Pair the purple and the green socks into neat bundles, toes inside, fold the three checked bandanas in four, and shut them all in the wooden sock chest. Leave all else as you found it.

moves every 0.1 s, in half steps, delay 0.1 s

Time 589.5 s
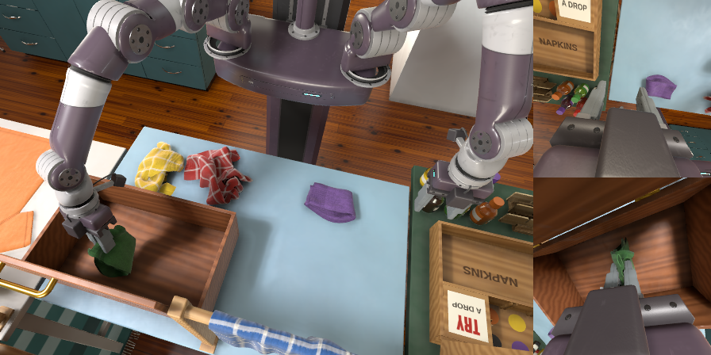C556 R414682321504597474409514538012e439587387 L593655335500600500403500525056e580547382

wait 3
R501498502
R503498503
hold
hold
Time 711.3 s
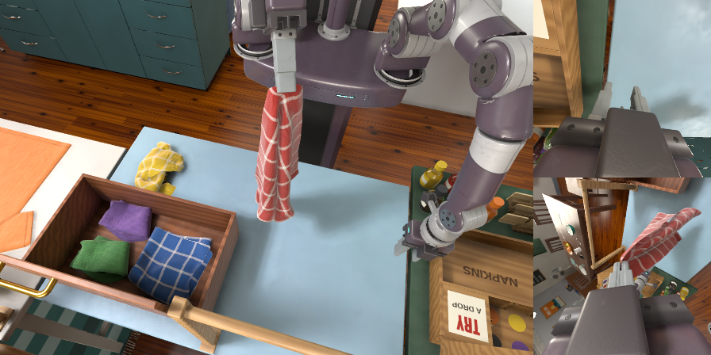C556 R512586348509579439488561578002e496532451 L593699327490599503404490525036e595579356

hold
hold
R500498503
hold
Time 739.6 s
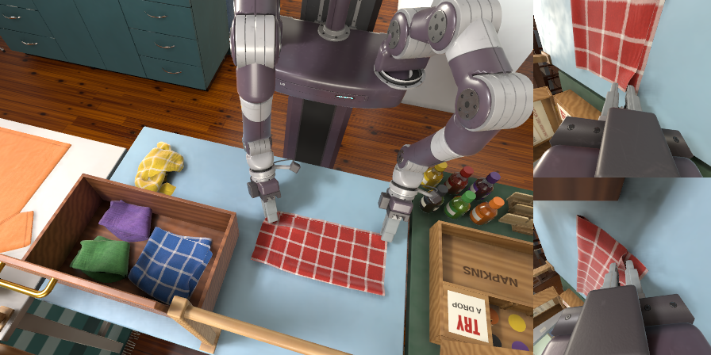C556 R509709357519584450465554577016e497591388 L587709343488583446521555581016e597594355

R491478526 L503478516
R491476521 L502476514
R493476519 L498476513
R493476519 L496476511
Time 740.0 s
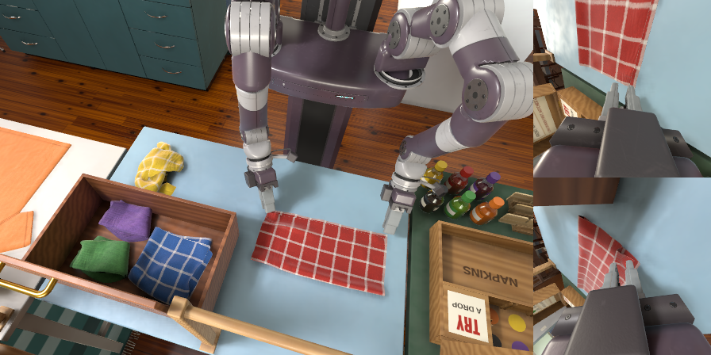C556 R507704361519584450465554577016e495586391 L588704346488583446521555581016e598590357

R495480512 L497482508
R495486507 L498488504
hold
L498496501
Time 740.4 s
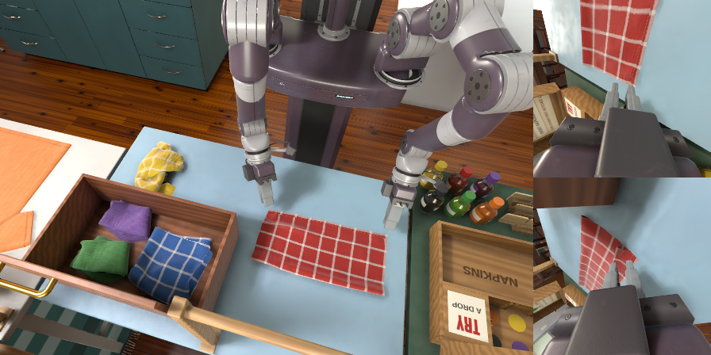C556 R506701363519584450465554577016e495583392 L588702347488583446521555581016e598587358

hold
hold
R495494504498500501540 L496498501501496502526
R491490508500498503500 L487496501504492505500
R481484511501498507500 L475492498509488508500
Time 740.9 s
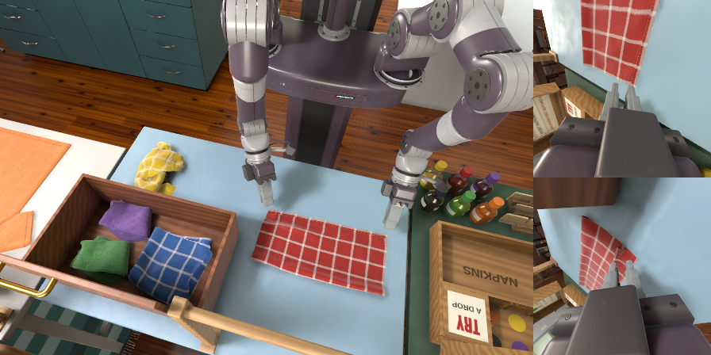C556 R505701363518584449465554577016e494582392 L587701347488584447519555581036e596586357

R473478515501498510500 L464490495514482509500
R468474518501498513500 L458488494515478511500
R463474519501496513500 L455488497515474511500
R465476520502496514500 L454490495516474510500
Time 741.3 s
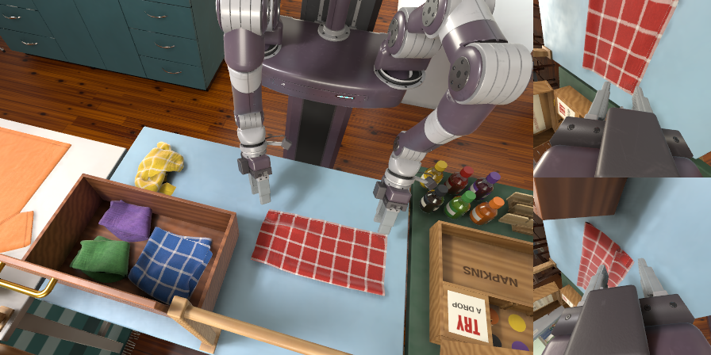C556 R501697366513586450460551576056e492578395 L580700346489587452506549587042e587582358

R466476522502496514500 L452492497516474510500
R466478522502496514500 L452492497515474511500
R466480522505496515500 L452494497513474512500
R469484519505496515500 L452496497515476511500
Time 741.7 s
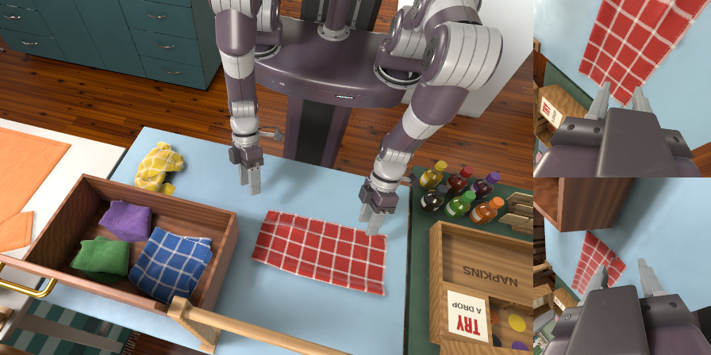C556 R492691370506587452452545575056e488571400 L569698344491592461482537591042e572576361

R473486518504496510500 L453498498516476512500
R476488518504498510500 L453500498516474512500
R478488517504498510500 L452500499515474511500
R478488517504496510500 L452500499514474509500
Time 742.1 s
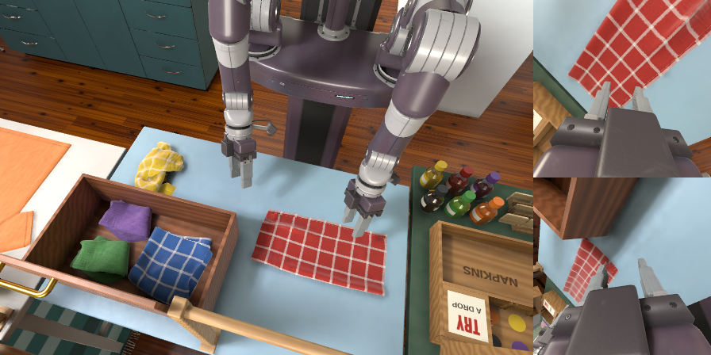C556 R487689373500589454447539575056e487568402 L560698343490594468465526590042e566574362

R479490518504496510500 L452500499515474508500
R477490520506496510500 L450500501515472508500
R477490520506496510500 L449498499514472507500
R477490520505496509500 L449500499514472504500
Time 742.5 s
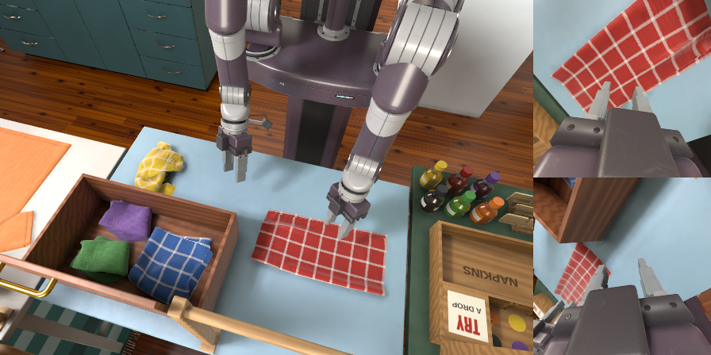C556 R481687377494590457442532575056e485565405 L548699343490597477443513581042e557573365

R479490518505496509500 L449500499514472504500
R478492517505496509500 L448500501514472504500
R477492520506496510500 L446500502513472502500
R477492520508494509500 L444502503513472502500
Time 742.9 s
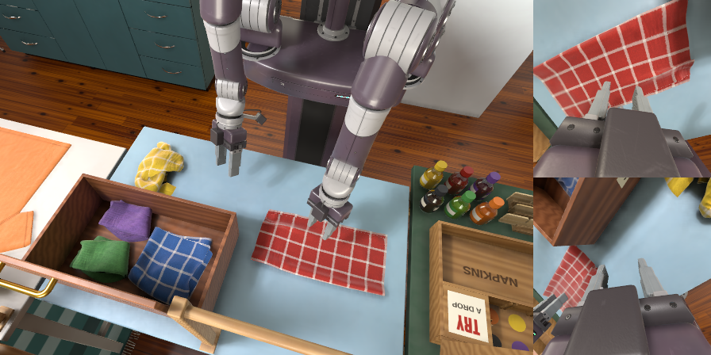C556 R477685380490591460438526574056e483563407 L539699342491598484429505570042e552574366

R476492518507494508500 L442502503513472499500
R478492517505494506500 L436504503511470498500
R479494518507494505500 L435510504510470496500
R478494517508494506500 L434520507509470495500
